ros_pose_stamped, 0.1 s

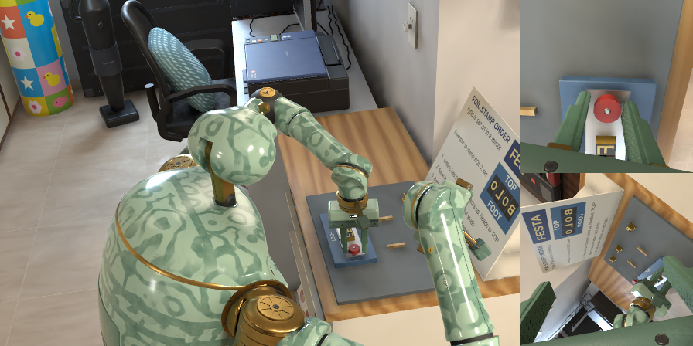R 504 -161 322, 53 53 -66, -68 -21 -71, 110. L 469 145 54, 1 -1 -100, -90 43 -1, 33. Camera -98 -987 1096, 25 80 -54, 93 -36 -10
right_pose: {position: {x: 0.5038, y: -0.1613, z: 0.3219}, orientation: {x: -0.772, y: 0.485, z: -0.090, w: 0.401}}
right_gripper: {position: 0.1100}
left_pose: {position: {x: 0.4693, y: 0.1452, z: 0.0539}, orientation: {x: 0.531, y: -0.847, z: 0.005, w: 0.000}}
left_gripper: {position: 0.0328}

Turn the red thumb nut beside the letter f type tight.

right_pose: {position: {x: 0.5037, y: -0.1616, z: 0.3219}, orientation: {x: -0.772, y: 0.485, z: -0.090, w: 0.401}}
left_pose: {position: {x: 0.4692, y: 0.1455, z: 0.0536}, orientation: {x: 0.535, y: -0.845, z: 0.005, w: 0.000}}
